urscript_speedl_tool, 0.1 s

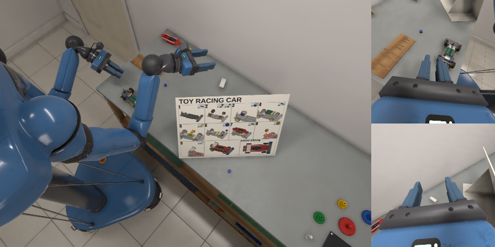R 71 706 607, 88 30 37, 39 0 -92, 59. L -332 903 698, 77 57 -28, -34 0 -94, 18. Base. Camera 1002, -2 90 43, 100 2 0

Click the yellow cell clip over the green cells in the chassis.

speedl(in_tool([-0.111, -0.198, 0.086, 0.22, -0.24, -0.12]), a=5) # right
rq_move(94) # right
speedl(in_tool([0.000, 0.000, 0.000, 0.00, 0.00, 0.00]), a=5) # left
rq_move(206) # left
set_base([0.000, 0.000, 0.00])
